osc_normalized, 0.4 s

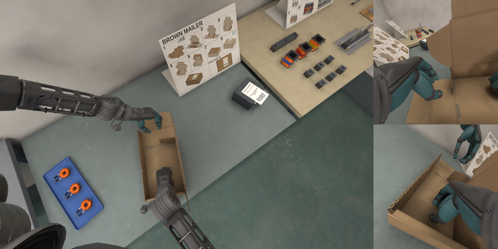R 223 141 798, -4 -3 -100, 80 60 -5, 25, tips 15 27 124, 21 67 125, 4 67 125, -12 67 122. L 396 276 885, -16 -33 -93, -82 57 -6, 30, tips 15 -24 124, 21 -70 126, 4 -69 125, -12 -70 122. Base. Head 26 69. Camera 211 24 1644, 33 16 -93, 44 -90 0

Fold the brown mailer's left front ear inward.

[0.000, 0.000, 0.000, 0.000, 0.000, 0.000, 0.30, 0.000, 0.000, 0.000, 0.000, 0.000, 0.000, 0.000, 0.000, 0.000, 0.000, 0.000, 0.000, -0.092, 0.296, 0.028, 0.347, 0.007, 0.563, 0.37, 0.000, 0.000, 0.000, 0.000, 0.000, 0.000, 0.000, 0.000, 0.000, 0.000, 0.000, 0.000, 0.000, 0.000, 0.000, 0.000, 0.000]
